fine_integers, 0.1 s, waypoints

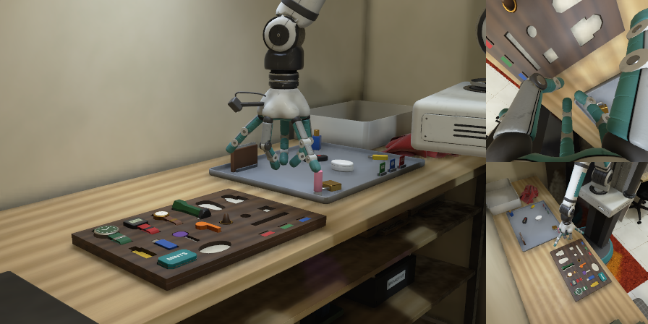R 455 101 889, 0 1 -100, -19 -98 -1, 27, tips 0 -21 147, 113 -37 129, 13 18 147, -13 18 147, -109 -35 133. Base. Camera -108 1140 1179, 52 -82 -24, -85 -53 -1
45483,10062,88898,-31189,3002,73,2738,0,-2140,14687,11301,-3669,12873,1252,1784,14658,-1258,1790,14650,-10896,-3507,13280,0,0,0

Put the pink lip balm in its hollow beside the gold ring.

44135,1930,88231,-31233,3005,16,2730,0,-2136,14689,11310,-3665,12864,1325,1847,14665,-1259,1774,14653,-11281,-3626,12887,5,-18,-1
